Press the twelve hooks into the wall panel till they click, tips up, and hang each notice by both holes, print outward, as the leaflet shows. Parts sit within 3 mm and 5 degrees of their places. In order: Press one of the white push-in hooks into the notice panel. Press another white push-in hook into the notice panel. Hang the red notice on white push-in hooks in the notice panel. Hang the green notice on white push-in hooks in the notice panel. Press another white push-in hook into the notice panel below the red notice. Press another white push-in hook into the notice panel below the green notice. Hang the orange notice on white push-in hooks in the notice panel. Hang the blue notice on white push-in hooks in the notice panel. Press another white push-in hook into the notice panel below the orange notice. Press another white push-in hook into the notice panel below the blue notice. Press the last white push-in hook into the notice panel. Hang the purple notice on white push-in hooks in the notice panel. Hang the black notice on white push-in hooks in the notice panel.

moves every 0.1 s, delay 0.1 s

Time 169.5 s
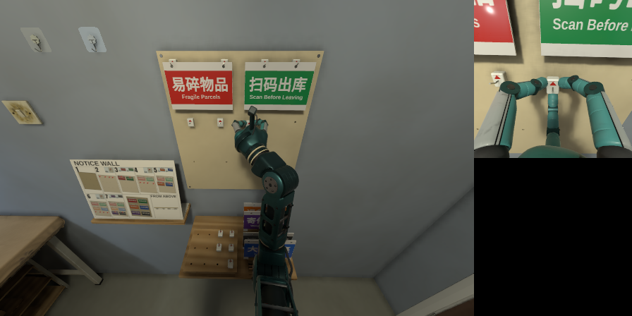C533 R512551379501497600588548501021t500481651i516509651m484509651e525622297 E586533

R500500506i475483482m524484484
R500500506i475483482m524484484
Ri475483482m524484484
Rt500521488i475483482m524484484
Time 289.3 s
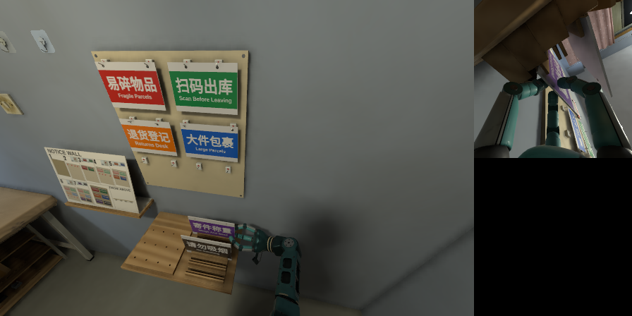C533 R498664350402486517504414450015t500484652i514508652m486508652e532644271 E586533

Rt500504500i496498500m504498500
Rt500504500i496498500m504498500
Rt500504500i496498500m504498500
Rt500505500i499500500m504497500
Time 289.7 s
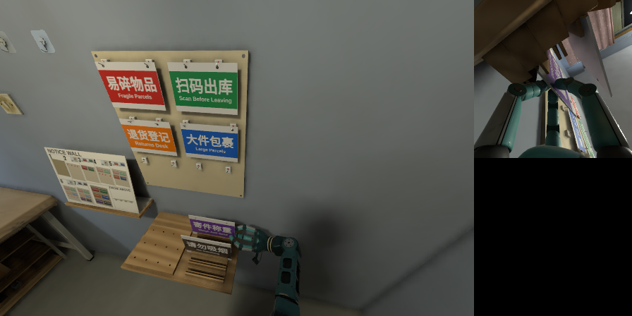C533 R498664350402486517504414450007t500489652i511506653m490506653e532644271 E586533

Rt500505500m501500500
Rt500506499
Rt500511493i483490490m515491490
Rt500522485i469482477m529484477
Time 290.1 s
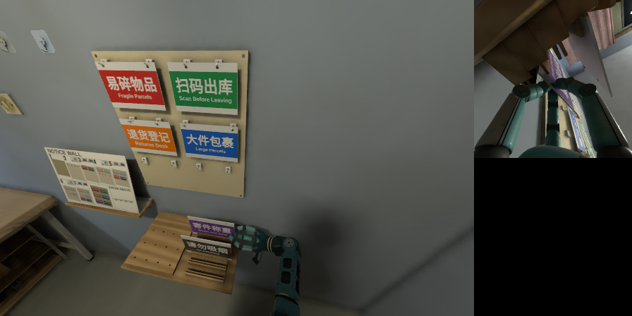C533 R498664350402486517504414450004t500492653i511507653m492505653e532644271 E586533

R500498500t500525481i466480470m532482471
R501490500
R501479500499500500500
R500467501i467481471
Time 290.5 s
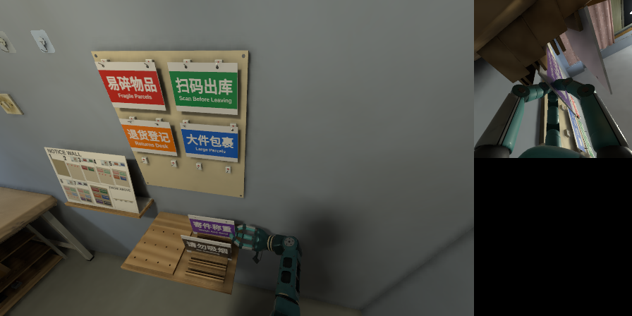C533 R498661350402486517503414450000t500494651i509505652m495503651e532644271 E586533

R500457502499500501500
R500450501499500501500
R498448502498500501500t500527480i464479467m533481468
R489452506496499501500t500528479i464479465m534481466
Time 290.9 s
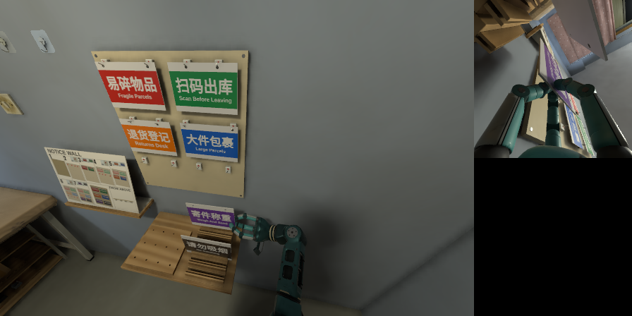C533 R498642351403487518503412452000t500494651i509505652m495503651e532644271 E586533

R479457512495499502500
R469464517494499502500
R461470519492498502500
R455476515491499503500
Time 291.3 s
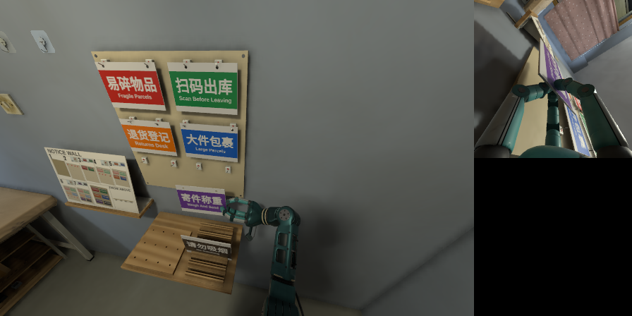C533 R488624357403486518505409460000t500494651i509505652m495503651e530640278 E586533

R452481510491500504500
R449485504491500504500
R448486501491500504500
R448486499490501504500
